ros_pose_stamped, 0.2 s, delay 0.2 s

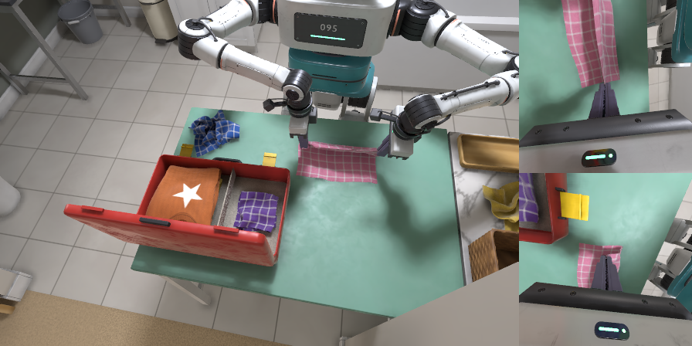R 384 -11 77, -4 8 -100, -99 -11 4, 2. L 374 224 96, -22 -14 -97, -97 -11 23, 2. Base. Camera 979 109 932, -46 -23 -86, -29 95 -9
right_pose: {position: {x: 0.3841, y: -0.0105, z: 0.0770}, orientation: {x: -0.743, y: 0.668, z: 0.043, w: 0.014}}
right_gripper: {position: 0.0021}
left_pose: {position: {x: 0.3735, y: 0.2238, z: 0.0959}, orientation: {x: 0.743, y: -0.656, z: -0.033, w: 0.127}}
left_gripper: {position: 0.0017}
base: {forward: 0.0000, left: 0.0000, turn_left: 0.000}

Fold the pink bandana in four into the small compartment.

right_pose: {position: {x: 0.4009, y: -0.0092, z: 0.0605}, orientation: {x: -0.744, y: 0.668, z: 0.031, w: 0.020}}
right_gripper: {position: 0.0035}
left_pose: {position: {x: 0.3953, y: 0.2260, z: 0.0745}, orientation: {x: 0.742, y: -0.654, z: -0.052, w: 0.140}}
left_gripper: {position: 0.0000}
base: {forward: 0.0002, left: -0.0001, turn_left: 0.000}
